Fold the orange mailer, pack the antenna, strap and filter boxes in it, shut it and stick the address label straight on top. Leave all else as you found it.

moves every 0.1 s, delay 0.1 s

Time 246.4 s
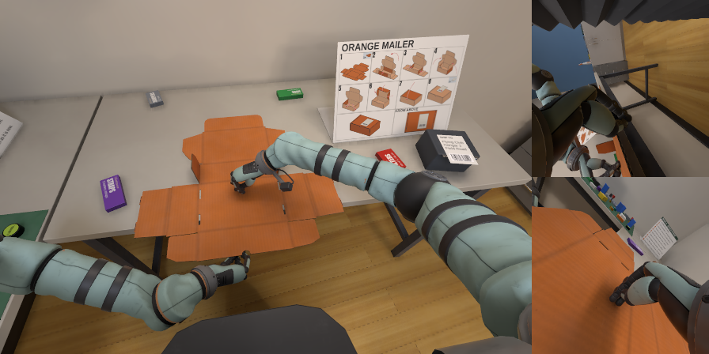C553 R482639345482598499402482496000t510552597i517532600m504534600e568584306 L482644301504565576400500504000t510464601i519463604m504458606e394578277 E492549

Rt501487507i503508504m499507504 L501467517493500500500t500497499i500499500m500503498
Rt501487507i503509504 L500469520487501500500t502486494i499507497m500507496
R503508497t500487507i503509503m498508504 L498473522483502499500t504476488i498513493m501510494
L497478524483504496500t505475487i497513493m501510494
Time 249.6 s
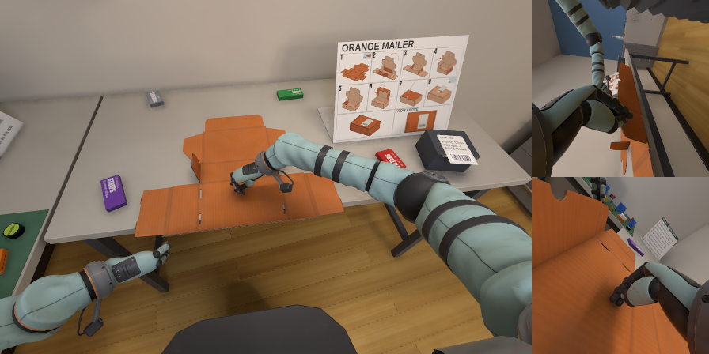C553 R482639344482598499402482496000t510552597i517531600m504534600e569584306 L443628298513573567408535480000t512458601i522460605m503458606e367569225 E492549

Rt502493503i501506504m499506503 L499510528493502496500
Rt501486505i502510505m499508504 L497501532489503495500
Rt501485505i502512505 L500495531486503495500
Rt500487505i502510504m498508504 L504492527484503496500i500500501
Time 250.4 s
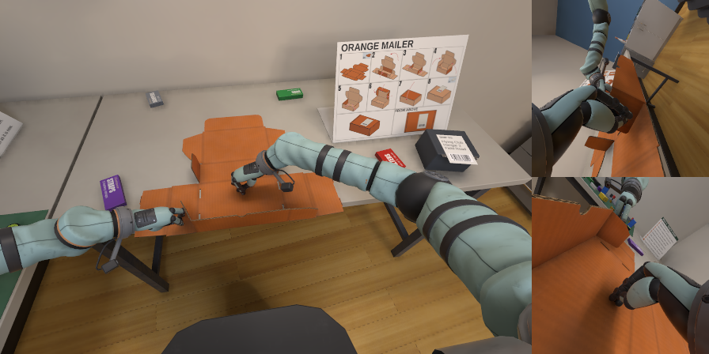C553 R482638345482598499402482496000t511548598i517533602m504533599e569584306 L446631319524590537410535473000t512459601i522460605m503458606e370562254 E492549

Rt498487507m498509504 L524493511484504507500
Ri504510503 L530495506484505508500
Rt499493503i503505503m498506504 L532498501485506508500
Rt501499499i501500501m499502502 L529501496488505508500
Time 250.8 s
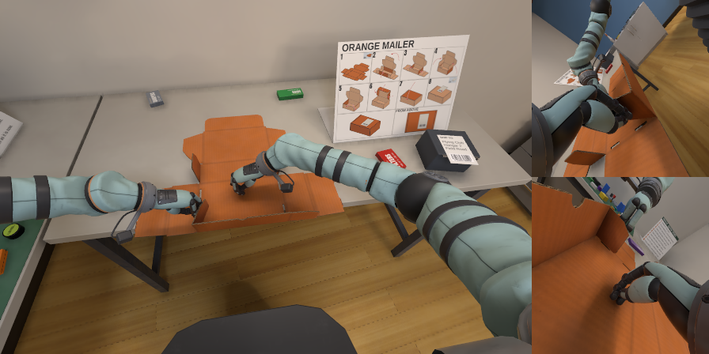C553 R482639344482598499402482496000t511551600i518535599m504536599e569585306 L456629322518598512406521472000t512459601i521460605m503459606e381547276 E492549

Rt503510492i500493498m500498501 L526504492491505508500
Rt503511491i499493498m500498501 L524505489494505507500
Ri500492498 L517504490496504505500
Rt505509494i500493498 L508501495
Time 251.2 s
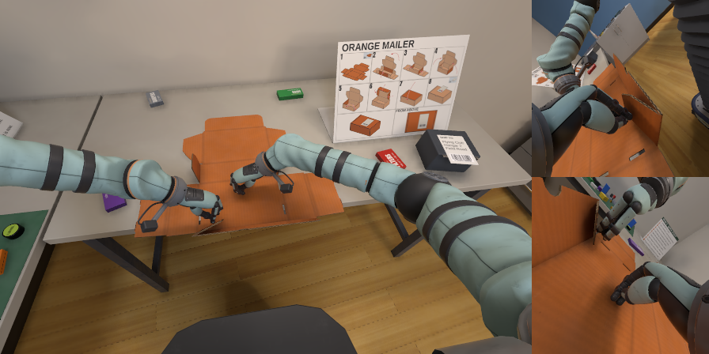C553 R482639344482598499402482496000t510553597i516532598m504535599e569585306 L467631319507600497403506478000t512460601i521461605m503459606e396539289 E492549

Rm500499501
Ri500493497
Rt505510494
Rt504507497i500495498m500500501 Li501500500
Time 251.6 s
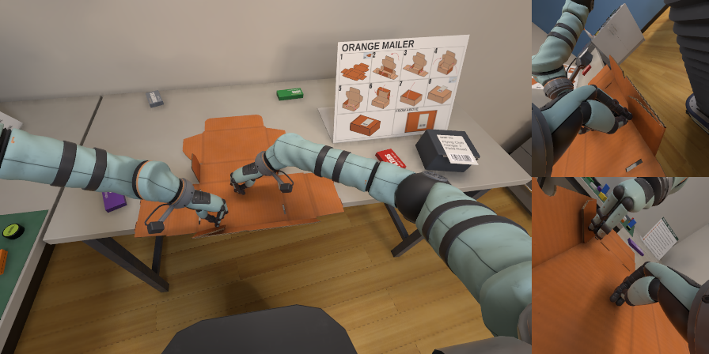C553 R482639344482598499402482496000t510552597i516531599m504534600e569584306 L469631317505600495402504479000t512460601i521461605m503459606e399538291 E492549

Rt503500500i501500500m499503502 L501500500t496504501
Rt502492504i502505503m499505503 L501500501
Rt501486506i502510505m499507504
Rt500486505 L501499500
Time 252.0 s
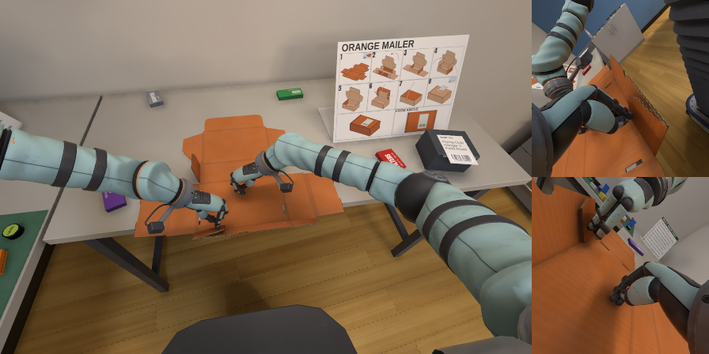C553 R482639344482598499402482496000t511551598i517531599m504534600e569584306 L469632318505600495402504479000t512460601i522461605m503459606e399538291 E492549

Ri503510505 Li500499500
Rt499487506i503509504m498507504
Ri503510503 L500498504t496504501m500500499
Rt498487507i504510503m498508504 L497493520499499500500t496514503i501490503m499491502
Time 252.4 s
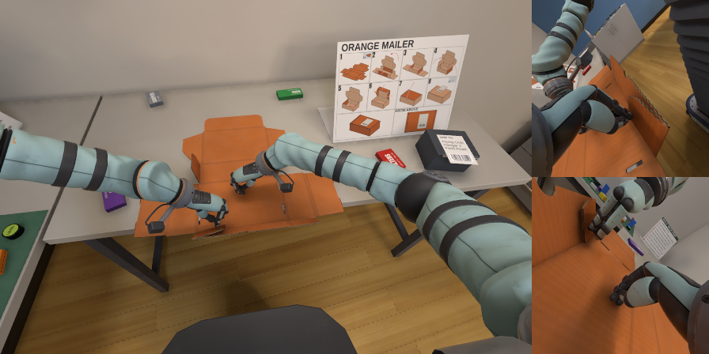C553 R482639344482598499402482496000t511549598i517532600m504534600e569584306 L469632318505600495402504479000t511460601i521462604m503459606e399538291 E492549

Rm498508504 L495485532499497500500t496529503i503475504m499475502
L494472523503496501500t496535502i502464502m499467502
Rt500498500i502501501m499503503 L494462507509495502500t500528500i500473500m501478499
Rt501503497i501497500m499501502 L491459495512494503500t502516499i498485498m501487498
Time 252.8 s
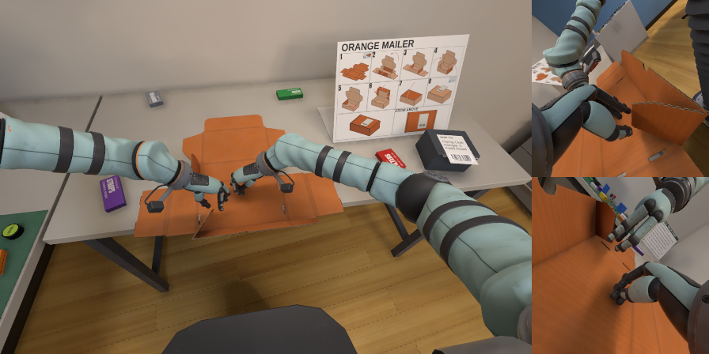C553 R482639344482598499402482496000t511550600i518535599m504536599e569584305 L467623327504600498403504475041t507488605i523437609m502432608e398530290 E492549

Rt502507494i499495499m499500501 L486463487513495504500i498488497m501494498
Rt503510492i500494499m500499501 L475477481514496504500t502502500i497491497
Ri500494498 L465491478515496504500t502500500i498495498
Ri500493497 L460499478515496504500
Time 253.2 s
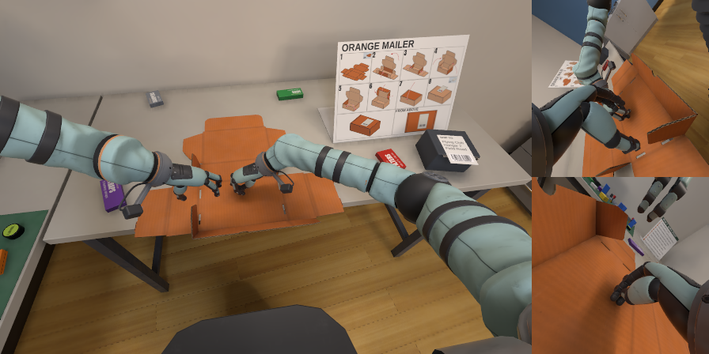C553 R482639344482598499402482496000t510553597i516532598m504535599e569585306 L460611323499599517405505469063t509499604i521424606m503424606e400512285 E492549

Ri500494498m500499501 L459503478515497505500i499501499e471501476
Rt505509494i500494498 L464508478515497506500t501500500e458518472
Ri500493497 L469513479514495507500t501500500i499500500e463525476
Rt504503499i501498499m500502502 L475517482514495508500e474529485
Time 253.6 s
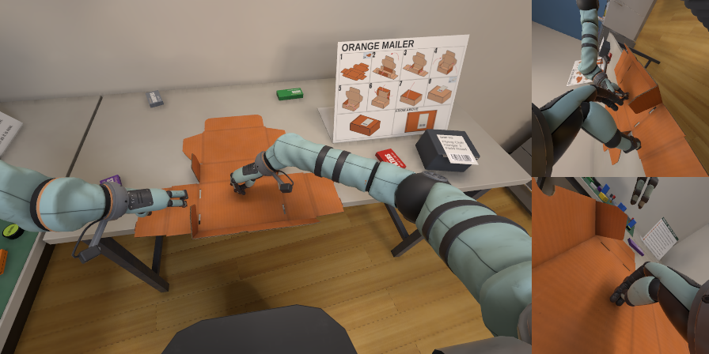C553 R482639344482598499402482496000t510552597i516531599m504534599e569584306 L443611314492592539406506465063t511498604i519423605m503423606e388510275 E492549

Rt502496503i501503502m499504503 L480520483514495509500t501500500e477535488
Rt501489506i502508504m499507504 L482521483514494509500e478541488
Rt501487508i503510505m498508505 L483522484514494508500e479546484
Rt500487507i503509503 L483522484513494508500e482547482
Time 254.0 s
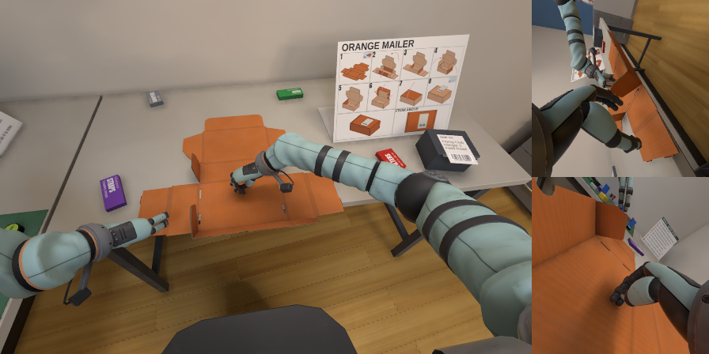C553 R482639344483598499402483496000t511551598i517531599m504534600e569584306 L432620307477579556409503458063t512498604i518423605m503423606e377526268 E492549

L482522484513494509500e484546479
Rt500487504i503508502m498507504 L482521484514494509500e488547477
Rt500493503i502504502m499505504 L485520485513495507500e491542478
R502508499t502504498i500498500m499502502 L492512491508497504500e495525486
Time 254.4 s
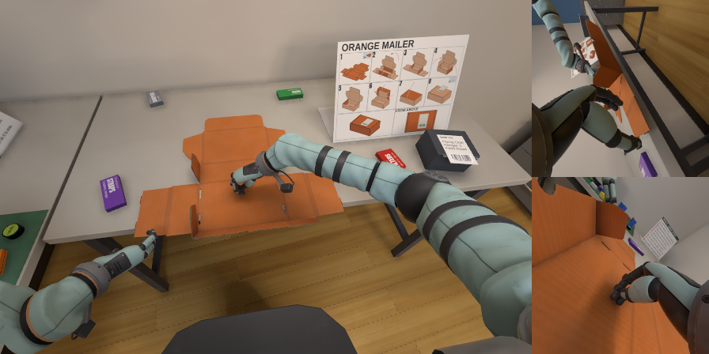C553 R482639344483598500402483496000t511551600i518534598m504535599e569584306 L424629300462562568413501450063t512498604i518423605m503423606e370546259 E492549

Rt503512492i500492498m500499502 L498503497
Rt503511492i500493499
Rt504509493i500494499
Ri500493497m500499501 L501499500
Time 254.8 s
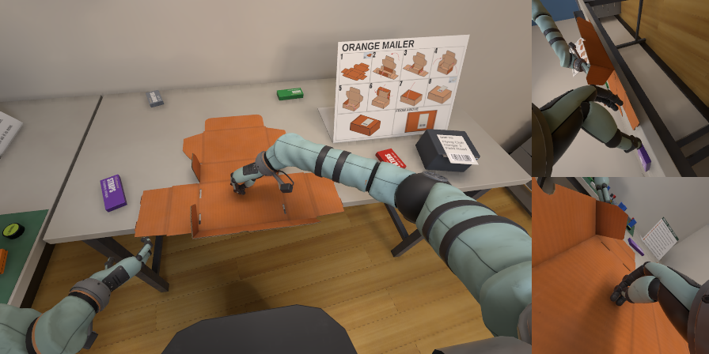C553 R482639344482598500402482496000t510554597i517532598m504534599e569584306 L421632298458556571414502448063t512498604i518423605m503423606e369552256 E492549

Rt505508494i500493497
Le496503490
Rt505509494i499493497 Le492510474
Rt504505497i500496499m499502502 Le491514465
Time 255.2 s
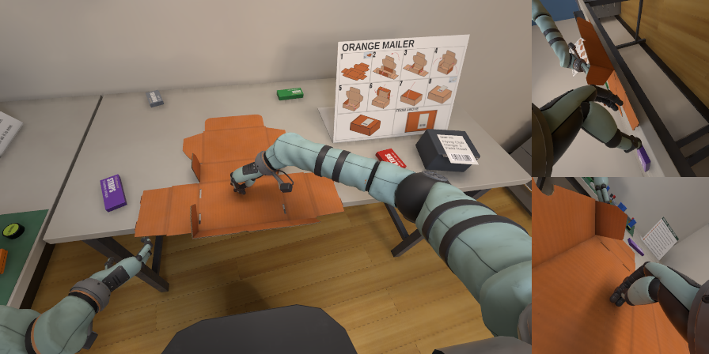C553 R482639344483598499402482496000t510553596i516530599m504533599e569584306 L421632298458556571414502448063t512498604i518423605m503423606e369553254 E492549

Rt503498501i501501502m499504503 Le492515463
Rt502490504i502506504m499506504 Le495516465
Rt501484506i502511506m498508505 Le497516466
Rt500485505m498508504 Le499516467
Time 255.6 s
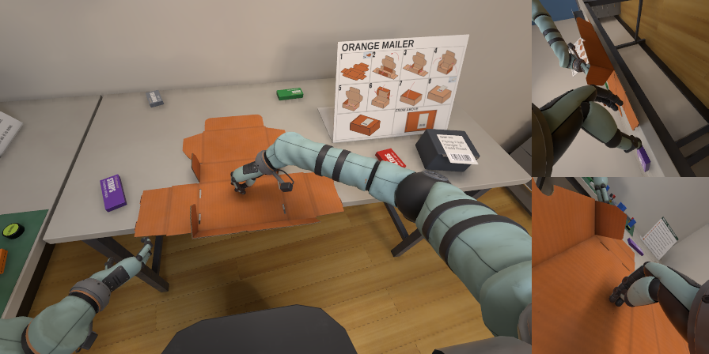C553 R482638345483598499402483496000t511551597i517531600m504533600e569584306 L421632298458556571415501448063t512498604i518423605m503423606e365559239 E492549

Rt500486506i503511505 L501499501e501518467
Ri503510504m498508504 L501499501e504520467
Rt499486507m498509504 Le506520466
Ri504511503 Le509522465
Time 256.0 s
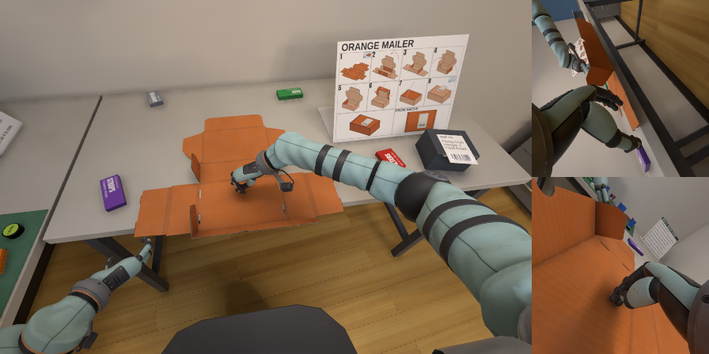C553 R482638345482598499402482496000t511550597i517531600m504533600e569584306 L421632298458556571414501448063t512498604i518423605m503423606e366567225 E492549

Rt498486508 Le512524465
Ri505511504m497509504 Le516525465
Ri505511504 Le519526466
Le522526468
